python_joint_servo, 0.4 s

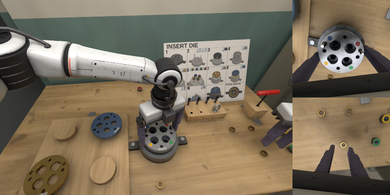R joints 111 78 -118 107 -88 82 -146, 403 -422 69, 0 -1 -100, -11 -99 1, 38. L joints 98 5 -105 88 -81 76 -71, 425 -34 63, 0 0 -100, 48 -88 0, 123. Torso joints 385. Base. Camera 153 3 501, 73 3 -68, 3 -100 0
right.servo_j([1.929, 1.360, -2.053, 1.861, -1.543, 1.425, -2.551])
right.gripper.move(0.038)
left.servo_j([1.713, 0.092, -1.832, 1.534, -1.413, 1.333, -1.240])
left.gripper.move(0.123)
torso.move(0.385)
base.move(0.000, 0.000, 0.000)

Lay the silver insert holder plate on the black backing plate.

left.servo_j([1.717, 0.094, -1.834, 1.547, -1.421, 1.328, -1.227])
left.gripper.move(0.128)
